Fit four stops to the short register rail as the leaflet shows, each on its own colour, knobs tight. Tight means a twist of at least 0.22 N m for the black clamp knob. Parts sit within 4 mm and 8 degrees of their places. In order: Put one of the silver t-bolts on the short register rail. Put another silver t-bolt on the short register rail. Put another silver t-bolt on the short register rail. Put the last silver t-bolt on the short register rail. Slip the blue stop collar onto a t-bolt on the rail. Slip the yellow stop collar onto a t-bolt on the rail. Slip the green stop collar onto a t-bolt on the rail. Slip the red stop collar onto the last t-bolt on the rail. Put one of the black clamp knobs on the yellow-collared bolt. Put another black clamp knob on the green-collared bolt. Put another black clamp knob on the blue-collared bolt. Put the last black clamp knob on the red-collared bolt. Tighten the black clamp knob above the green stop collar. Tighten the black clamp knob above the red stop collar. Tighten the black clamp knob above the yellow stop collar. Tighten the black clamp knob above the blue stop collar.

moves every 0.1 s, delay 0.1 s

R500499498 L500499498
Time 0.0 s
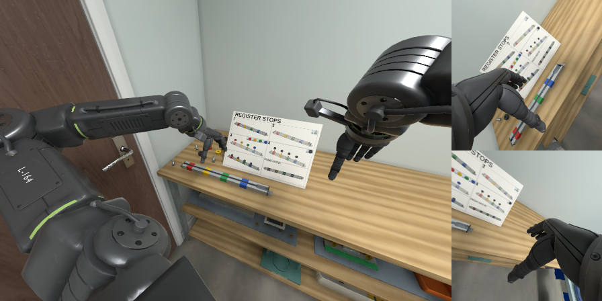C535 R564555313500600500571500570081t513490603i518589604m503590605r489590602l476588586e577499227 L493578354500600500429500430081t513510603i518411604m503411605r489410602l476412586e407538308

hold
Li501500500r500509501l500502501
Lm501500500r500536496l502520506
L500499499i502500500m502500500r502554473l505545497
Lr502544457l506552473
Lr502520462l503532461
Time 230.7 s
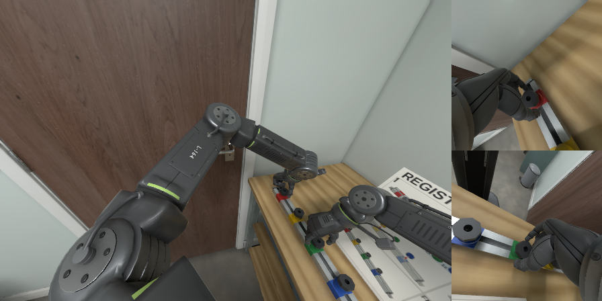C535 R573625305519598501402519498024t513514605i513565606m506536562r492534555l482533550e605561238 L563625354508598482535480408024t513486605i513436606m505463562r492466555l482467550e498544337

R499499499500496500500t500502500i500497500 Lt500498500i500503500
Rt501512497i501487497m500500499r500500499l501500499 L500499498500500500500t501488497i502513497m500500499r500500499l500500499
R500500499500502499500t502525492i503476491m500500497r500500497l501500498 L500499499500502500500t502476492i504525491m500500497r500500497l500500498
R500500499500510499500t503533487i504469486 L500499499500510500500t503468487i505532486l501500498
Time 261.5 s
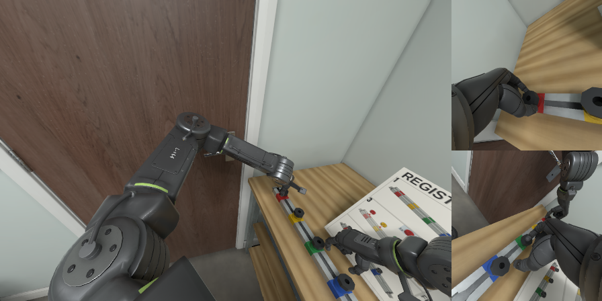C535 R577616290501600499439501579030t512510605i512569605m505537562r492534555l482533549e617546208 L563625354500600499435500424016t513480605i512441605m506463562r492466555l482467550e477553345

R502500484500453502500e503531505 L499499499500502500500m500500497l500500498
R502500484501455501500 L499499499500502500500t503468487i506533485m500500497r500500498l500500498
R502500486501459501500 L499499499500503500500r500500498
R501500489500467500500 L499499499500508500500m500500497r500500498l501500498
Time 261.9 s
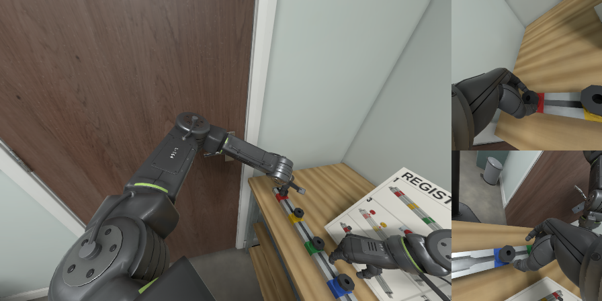C535 R578616284500600500407500537030t512510605i512569605m505537562r492534555l482533549e617555209 L563626354500600499433500425014t513479604i513442605m506463558r492466552l482467547e476553345

R501499492500477500500 L499499499500514500500
R500499495500486500500 L500499499500519500500t502469487i506534484m500500498r499500498l500500498
R500500497500493500500 L500499499500521499500m500500498r499500498
L500499499500522499500
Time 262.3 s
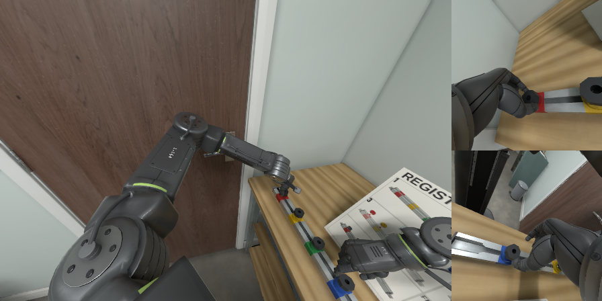C535 R578616282500600500401500513030t512510605i512569605m505537562r492534555l482533549e617557211 L563626354500600499424499434014t516479604i512442605m506463555r492466550l483467546e475553345

R500500498 L500500498500521499500t498469487m500499498r500499498l500499498e496497500
R500499498500499499500 L500500497500515500500
L500499497500509500500t493469487
hold
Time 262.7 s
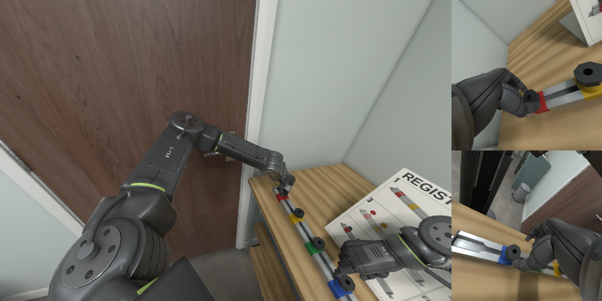C535 R578616282500600500400500510030t512510605i512569605m505537562r492534555l482533549e617557212 L563626354500600499411500454014t521478604i512442605m506462553r492465548l482466543e472552345

hold
Lt491470487r500499499l500499500
hold
hold
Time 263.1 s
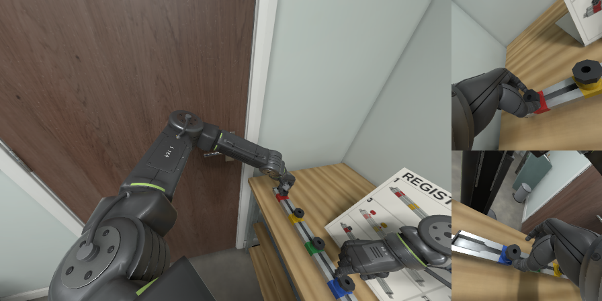C535 R578616282500600500400500509030t512510605i512569605m505537562r492534555l482533549e617556212 L563626354500600499410500456014t520479604i512442605m506462553r492465547l482465543e472552345

L500500497500511500500t490470487r500499500
L500500497500519500500
L500499497500518500500t489470487i506535483
hold
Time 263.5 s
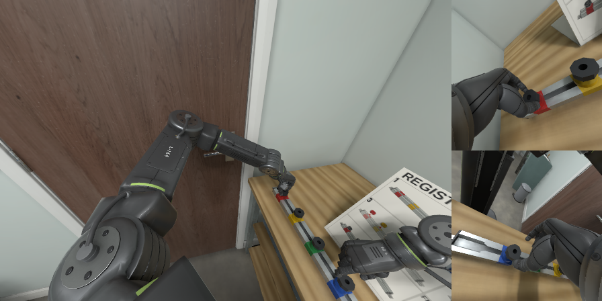C535 R578616282500600500400500509030t512510605i512569605m505537562r492534555l482533549e617557212 L563626354500600499406500467014t519479604i512442605m506462553r492464547l482465543e472551345

hold
hold
Lt488470487
hold
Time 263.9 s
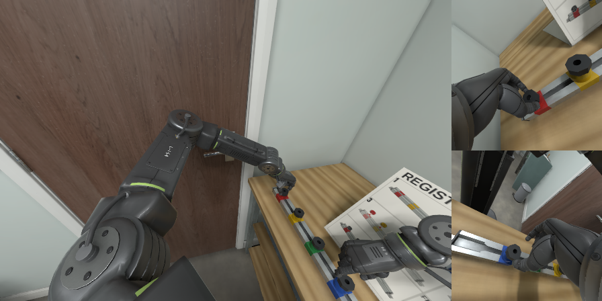C535 R578616282500600500400500509030t512510605i512569605m505537562r492534555l482533549e617557212 L563626354500600499404500471014t519479604i512442605m506462553r492464547l482465543e471551345

L500500497500509500500
L500500498500522500500
L500500498500526499500t488470486
L500500498500520499500
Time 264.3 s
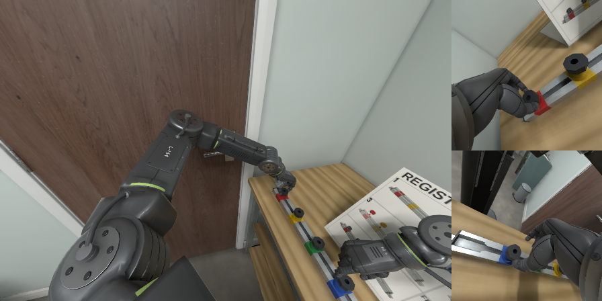C535 R578616282500600500400500509030t512510605i512569605m505537562r492534555l482533549e617557212 L563626354500600499402500480015t517479604i512442605m506462553r492464547l482465543e472552345

hold
L499500499
hold
hold
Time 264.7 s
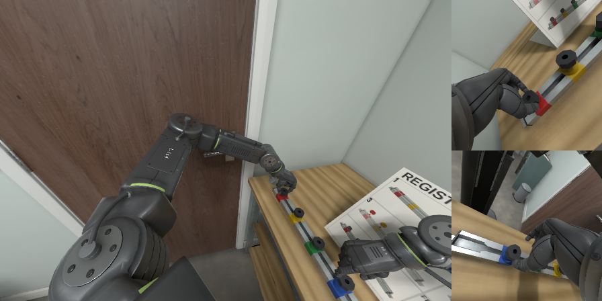C535 R578616282500600500400500509030t512510605i512569605m505537562r492534555l482533549e617557212 L563626354500600499400500495015t516479604i512442605m506462553r492464547l482465543e471554345

Lt494475491i505528489
L499499499501503500500t496492498i502510498
Lt500501500i500499500
L499500498500503500500t499501500i500499500
Lt498502500i500499500
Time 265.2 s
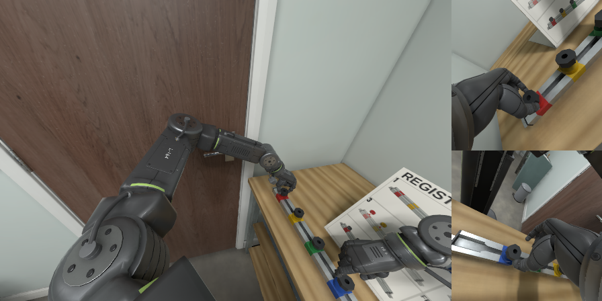C535 R578616282500600500400500509030t512510605i512569605m505537562r492534555l482533549e617557212 L563626354500600500400500497018t518481604i512440606m506462553r492464547l482465543e471554345

Lt499502500i501499500
L500499499500501500500t499506500i501495500m500500501r500501501l500501501
Lt498509500i501490499m500501505r500500503l500500502
Lt497507500m500502506r500501504l500502504
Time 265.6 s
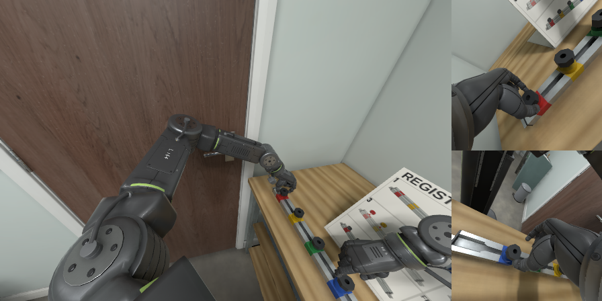C535 R578616282500600500400500509030t512510605i512569605m505537562r492534555l482533549e617557212 L563626354500600499400500499023t516485604i513436606m506462553r492464548l482465544e471555345

Li500497500m500501506r500503504l500501502
L500497498500498500500t498501500m500500505r500502503l501502503
L499492498500495500500r500501503l501501503e502489499
L499485499500489500500i500501500e500482498
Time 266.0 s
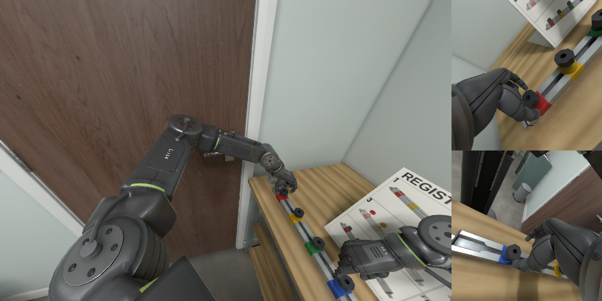C535 R578616282500600500400500509030t512510605i512569605m505537562r492534555l482533549e617557212 L563626354500600499400500498031t513490604i513431605m506464561r492467552l482467547e471553345

L499478499500482500500r500500502e498481498
L500474495500477500500l500500501e496484498
L502477485500473501500r500500501e501486498
L505484473500471501500e510489498
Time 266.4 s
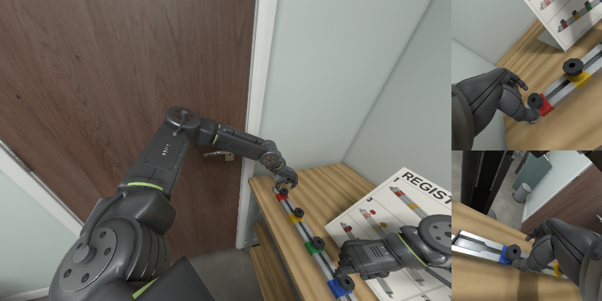C535 R578616282500600500400500509030t512510605i512569605m505537562r492534555l482533549e617556212 L563619353500600499403500478031t513490604i513431605m506463562r492467555l482468549e470547344

L507491461500470500500
L509496455501471499500
L509499454501473499500
L507500460500477499500
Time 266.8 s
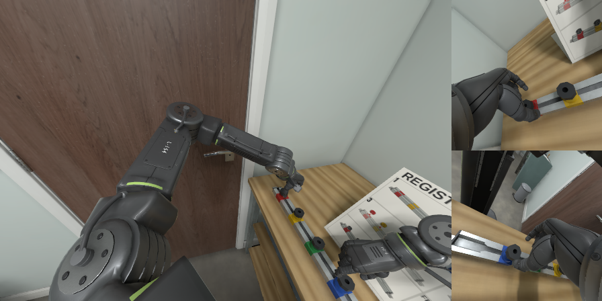C535 R578616282500600500400500509030t512510605i512569605m505537562r492534555l482533549e617557212 L565616343500600499413499450031t513490604i513431605m506463562r492467555l482468550e474546344

L505500470500483499500
L503500481500489500500
L501500489500494500500
L500500494
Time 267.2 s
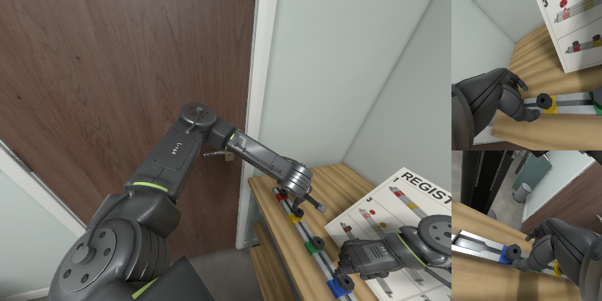C535 R578616282500600500400500509030t512510605i512569605m505537562r492534555l482533549e617557212 L567616332501600500427500431031t513490604i513431605m506463562r492467555l482468550e483546343

hold
hold
hold
hold
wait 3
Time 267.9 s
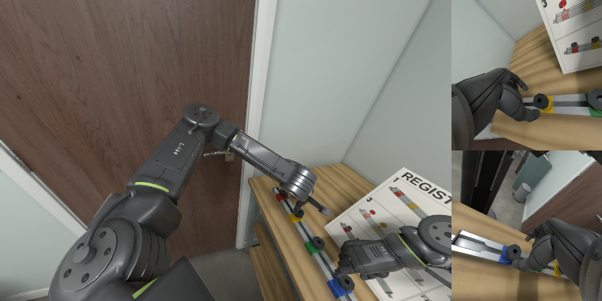C535 R578616282500600500400500509030t512510605i512569605m505537562r492534555l482533549e617557212 L567616331500600500428500430031t513490604i513431605m506463562r492467555l482468550e484546343

hold
hold
hold
L499500500
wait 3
R498504498500498495500 L500502498496494504500
R497508496499495490500t500501499i500498500 L502506497492488507500t500498500i500501500
R496514496499491486500i500499500e495490515 L503509497489481509500t500499500e524501494
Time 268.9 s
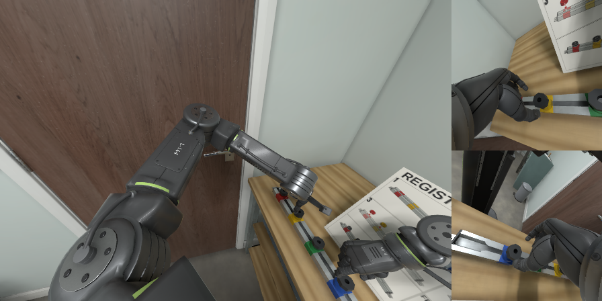C535 R578617282505600500400505507030t512511605i512568605m505537562r492534555l482533549e617556213 L567617330497600496432495426030t513490604i513431605m506463562r492467555l482468550e486546342

R497517497500488485500 L503512498488477509500e524503494
R497517498500488489500t500499500 L502513499491475506500e522504494
R498514498500491494500 L500513499495475503500e522502493
R499508499500494498500 L499512499498478501500e518497493
